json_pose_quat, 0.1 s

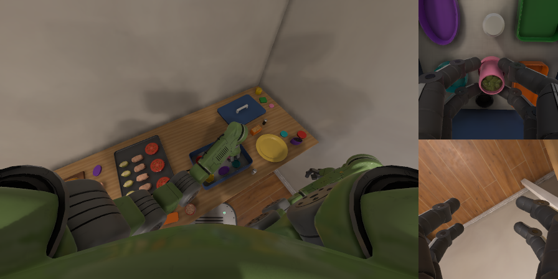R 240 -502 125, 0 0 -100, 100 -6 0, 67, tips 18 -42 147, 18 41 146, -18 42 146, -18 -42 146. L 420 -120 59, 0 -1 -100, 89 46 0, 19, tips 19 19 146, 18 -17 147, -18 -15 146, -18 17 146. Base. Head 0 60. Camera 98 -2 813, 49 0 -87, 0 -100 0
{"right": {"position": [0.240, -0.502, 0.125], "rotation": [0.001, 0.727, 0.687, 0.000], "gripper": 0.067, "thumb": [0.018, -0.042, 0.147], "index": [0.018, 0.041, 0.146], "middle": [-0.018, 0.042, 0.146], "ring": [-0.018, -0.042, 0.146]}, "left": {"position": [0.420, -0.120, 0.059], "rotation": [0.002, 0.520, 0.854, -0.003], "gripper": 0.019, "thumb": [0.019, 0.019, 0.146], "index": [0.018, -0.017, 0.147], "middle": [-0.018, -0.015, 0.146], "ring": [-0.018, 0.017, 0.146]}, "base": [0.000, 0.000, 0.000], "head": [0.001, 1.052]}

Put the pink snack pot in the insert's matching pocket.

{"right": {"position": [0.240, -0.502, 0.126], "gripper": 0.068, "index": [0.018, 0.042, 0.146]}, "left": {"position": [0.423, -0.119, 0.057], "rotation": [0.004, 0.520, 0.854, -0.003], "gripper": 0.020, "thumb": [0.019, 0.018, 0.146], "index": [0.018, -0.018, 0.147], "middle": [-0.018, -0.018, 0.146], "ring": [-0.018, 0.018, 0.146]}}
